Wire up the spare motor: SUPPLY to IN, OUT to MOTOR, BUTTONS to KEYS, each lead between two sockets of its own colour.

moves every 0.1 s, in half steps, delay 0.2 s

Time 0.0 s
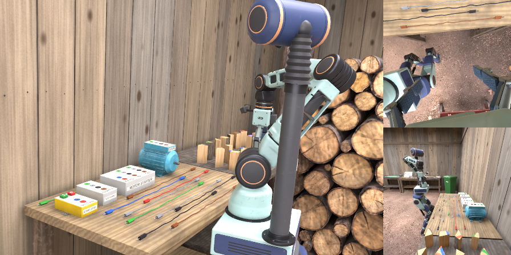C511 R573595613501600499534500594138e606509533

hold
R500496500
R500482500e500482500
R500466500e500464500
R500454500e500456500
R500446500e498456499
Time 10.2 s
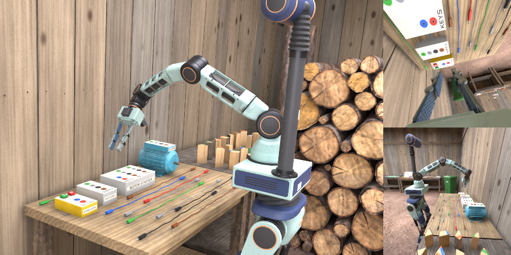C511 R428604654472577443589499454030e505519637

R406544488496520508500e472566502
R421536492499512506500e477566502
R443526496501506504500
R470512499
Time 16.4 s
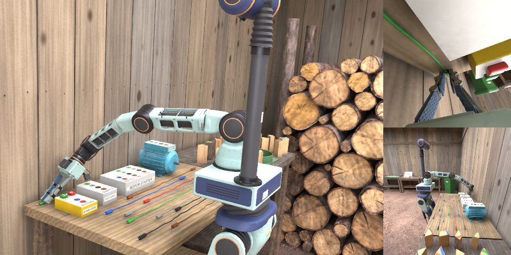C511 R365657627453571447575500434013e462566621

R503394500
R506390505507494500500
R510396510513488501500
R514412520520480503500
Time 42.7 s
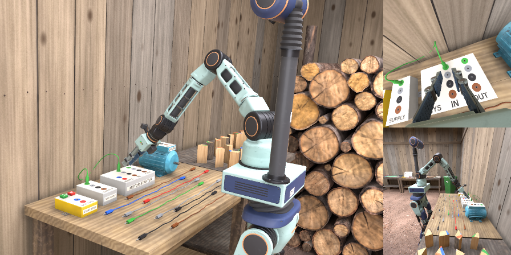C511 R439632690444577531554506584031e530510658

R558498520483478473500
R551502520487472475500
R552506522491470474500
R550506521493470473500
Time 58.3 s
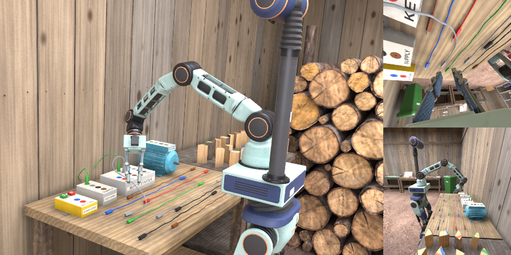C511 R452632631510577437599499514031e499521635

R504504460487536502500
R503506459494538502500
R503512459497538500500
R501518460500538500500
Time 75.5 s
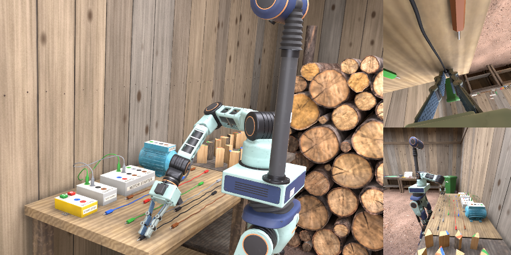C511 R474657565466570438587500451013e533567679

R497486502502500499500e501488502
R497456502502498499500
R498438501505494497500
R498442504511488495500e456364465
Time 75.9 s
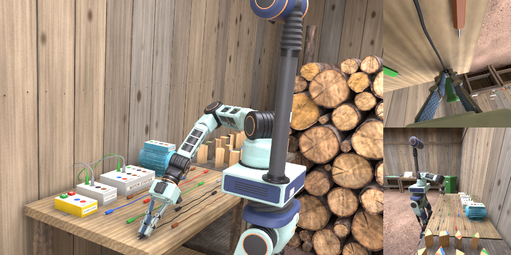C511 R473654566466571438587499451013e534566679

R495450506514482492500e449348443
R490458510515482494500e460364438
R486466515514482495500e482422461
R489472515514482495500e501484494
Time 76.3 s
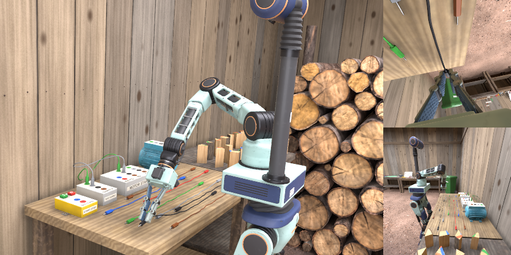C511 R473642567475578442592500460013e526540672

R490474520514480495500e506504505
R485476528518476494500e500508503
R481476536521472495500e492510499
R477480541522470496500e483504490
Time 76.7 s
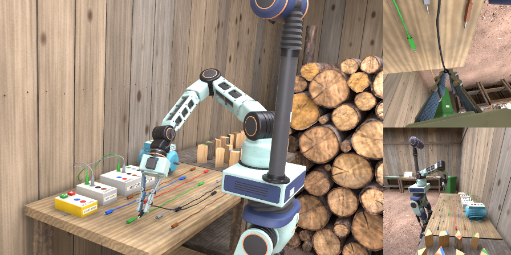C511 R470636572486585449597500474013e524530668

R474486543522468496500e477496482
R473490544525470497500e475490479
R473492544524470500500
R474492546525470504500
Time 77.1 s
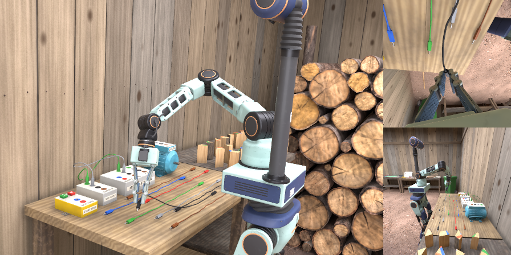C511 R465632581499592461600500498013e521531666

R474494546525470504500
R471492545525470504500
R471492545523470505500
R472492547523470508500
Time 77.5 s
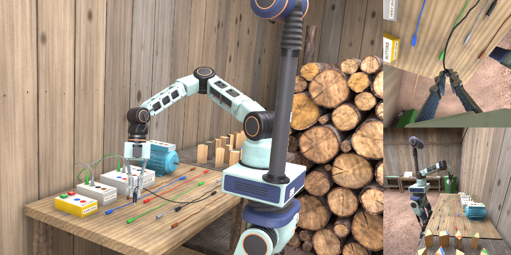C511 R459631591504598480598500521013e516529661

R472494547524470510500
R471494545524470510500
R470492544523470511500
R473492544521470512500
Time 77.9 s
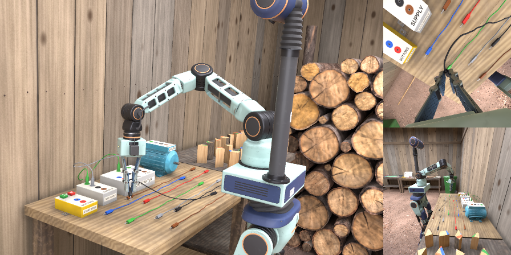C511 R452629601501600497591500542013e513525657

R472490547520470515500
R471490545519470516500
R471490545519470516500
R471492545517472517500
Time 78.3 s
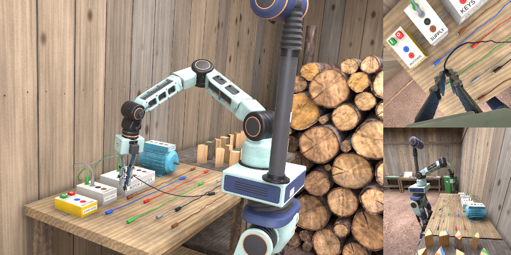C511 R446627611490599512578500562013e513521654

R471492545517470517500e521490512
R469490547516470518500
R471490545514470520500
R469492547515470521500
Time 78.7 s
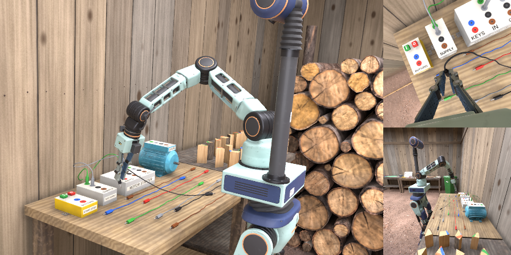C511 R439625621475595520562500578013e517518655

R465494547514472522500
R458498552513478525500e523512525
R451502555514484530500e515526528
R444512550514492530500e500544527
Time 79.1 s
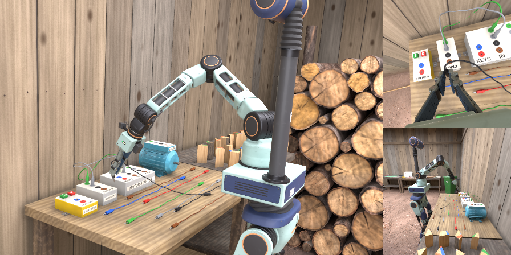C511 R431624631455587522544500590013e523516659

R443522541511498526500
R452532532508502519500
R465534520505502511500
R483532510
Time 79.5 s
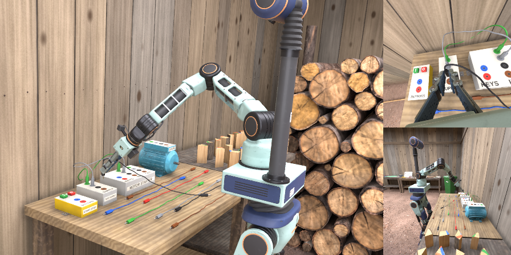C511 R420627641438574526538500592013e524524664

R495526503498500501500
R498512501
hold
hold
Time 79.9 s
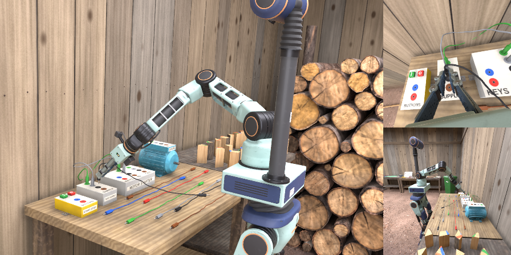C511 R416633643436572527539500592013e520532666

hold
hold
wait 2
R499504496501500502500
R500510493502500503500e496518505
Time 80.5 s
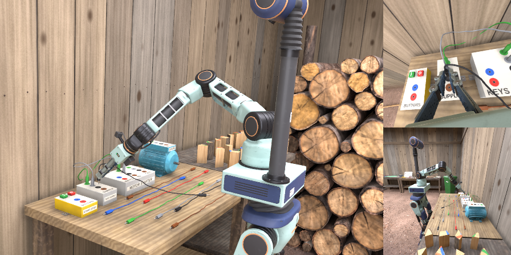C511 R416633643436572527539500592013e520532666

R499512496e497520507
R499512498
R500516500
R500524500
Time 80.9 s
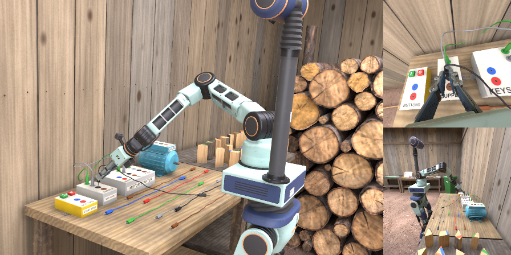C511 R416635642435571527539500592013e520535666

R501528502
R501532502
R501540502
R503544500e493532505
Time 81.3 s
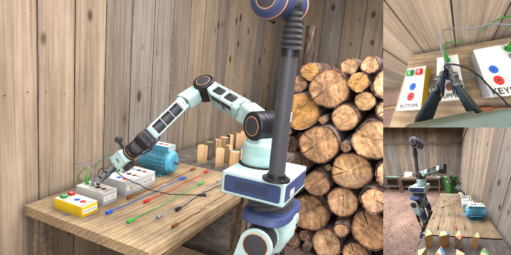C511 R416639642434570527539500592013e518538667

R503544500
hold
hold
R501512502
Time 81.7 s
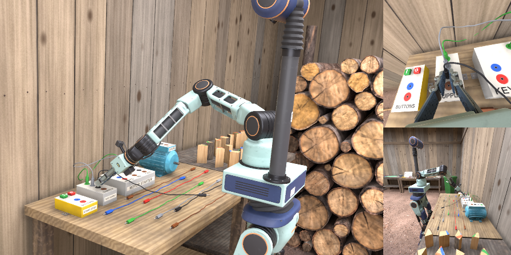C511 R416642642432568528538500592013e518542668

R503498500497500492510
R503496500
R500494500499500498500
hold
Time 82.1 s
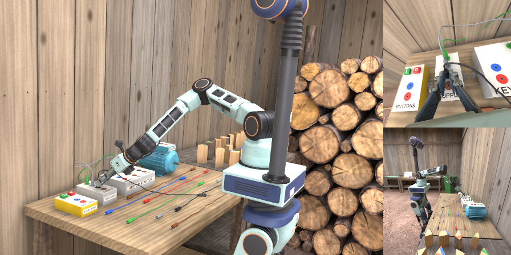C511 R416642642434570527538500592016e518540667

R503496500500500500508
R520478493500498500500
R538462485500492500500e535464512
R547460486500480500500e554460520
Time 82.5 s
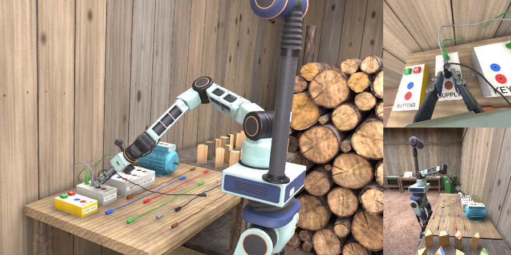C511 R416641642435571527538500592025e518539667

R546470492500468500500e566458524
R544478496500464500500e571462523
R544484500500462500500e571468520
R541488505500462500500e568472516
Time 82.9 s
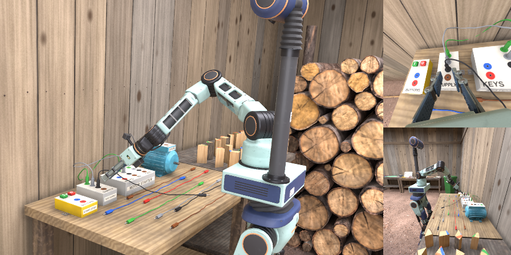C511 R425633639431571518525500597031e529531671

R541494510502462499500e563474512
R541498510500462500500
R541498513500464500500
R540500515501464494500
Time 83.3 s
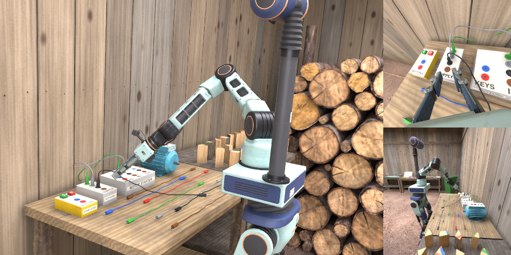C511 R435631640429571498497500600031e544524674

R542502514503464490500
R545504515504468485500
R550504516506474478500
R556502519511488470500
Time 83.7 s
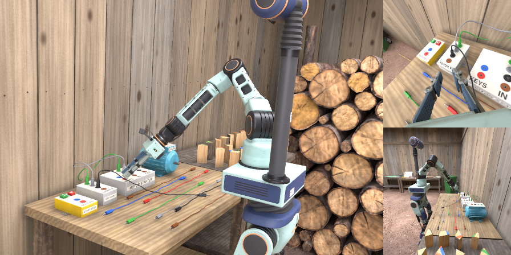C511 R444630643435573480470500595031e551517673

R558504520514502468500
R560502521514510468500
R560502521513516466500
R557502521511520467500
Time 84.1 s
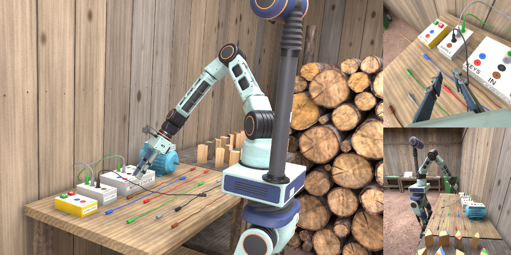C511 R457631647453585479460500592031e543501658

R553502519510522469500
R554504520510522469500
R557504521508522467500
R558504520507518465500
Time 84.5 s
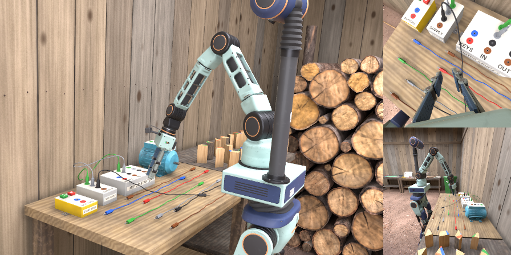C511 R469631652471595491472501596031e533491639

R561504523507514465500
R562504525508508463500
R566506524506504461500e453518465
R566504524506502461500
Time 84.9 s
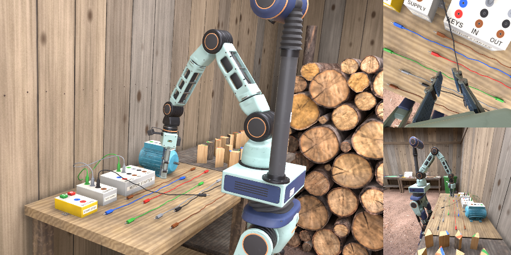C511 R482632657494600498485501599031e525489626

R567504526506500461500
R567504526505500462500
R567504526505500462500
R566506524506500464500
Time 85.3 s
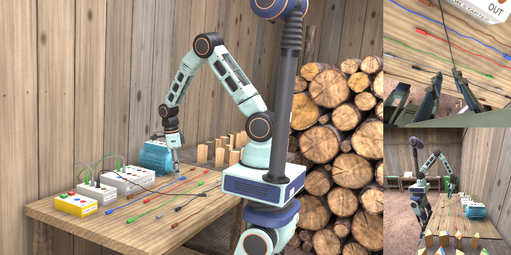C511 R497632663523597502487501599031e516494621

R565510522506498464500
R562520522505498462500
R556532519505500462500
R539544514506500467500
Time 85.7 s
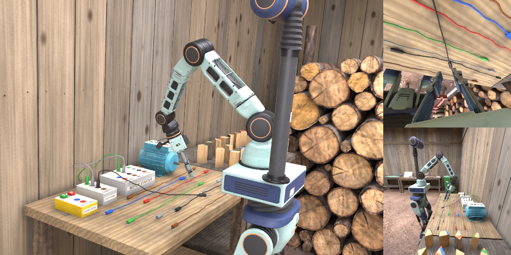C511 R512633668548587506487500599031e507501620

R527550510505500472500
R515552504503500480500
R506552501502500489500
R500542500501500494500
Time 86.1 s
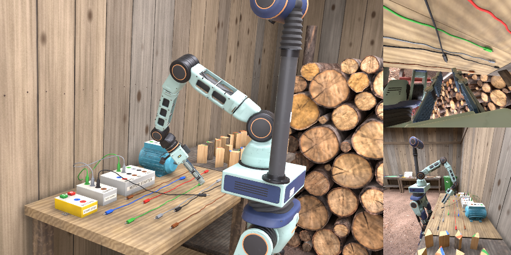C511 R521641672569572508487501599031e495518622

R500530500
R500514500
hold
hold
